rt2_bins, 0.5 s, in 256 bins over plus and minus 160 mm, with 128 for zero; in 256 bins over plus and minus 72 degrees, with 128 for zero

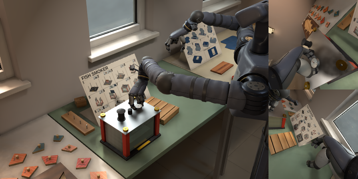R 437 -381 333, 1 0 -100, 99 17 1, 56, tips 14 11 124, 24 82 126, 6 82 125, -10 40 66, -22 39 59. L 560 18 185, -22 11 -97, -48 -88 1, 31, tips 14 -24 124, 24 -71 125, 6 -68 125, -10 -43 56, -22 -42 51. Base. Camera 245 1235 1062, 23 -82 -53, -97 -26 -1

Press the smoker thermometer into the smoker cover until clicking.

0 128 128 128 128 128 128 106 128 128 128 128 128 128 128 128 128 128 128 128 128 128 128 128 128 123 128 128 128 214 128 128 128 128 128 128 128 128 128 128 128 128 128 128 128 128 128 128
